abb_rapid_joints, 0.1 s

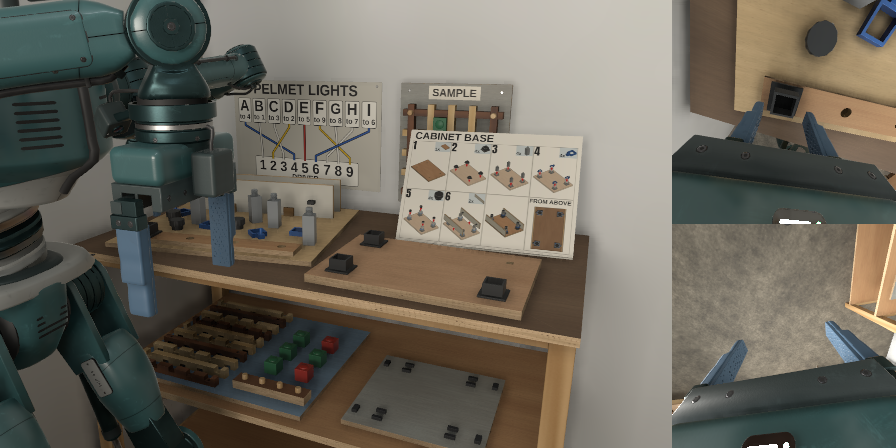R joints 100 48 -90 90 -83 98 -138, 502 -264 273, 0 0 -100, 0 100 0, 110. L joints 115 72 93 125 100 64 -104, -141 461 87, 0 0 -100, 100 9 0, 56. Torso joints 425. Base. Camera 798 -666 462, -34 90 -29, 93 36 0
T_ROB_R: MoveAbsJ [100.3,48.4,-90.2,89.7,-83.1,97.6,-138.2], vmax, fine, tool0;
T_ROB_R: g_MoveTo 110.0;
T_ROB_L: MoveAbsJ [114.9,72.4,92.9,124.9,99.8,63.9,-104.1], vmax, fine, tool0;
T_ROB_L: g_MoveTo 55.8;
Set_torso [424.6];
Set_base [0.0,0.0,0.0];

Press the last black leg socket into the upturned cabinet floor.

T_ROB_L: MoveAbsJ [116.4,74.7,95.8,123.0,102.4,60.1,-105.5], vmax, fine, tool0;
Set_base [0.2,0.0,0.0];
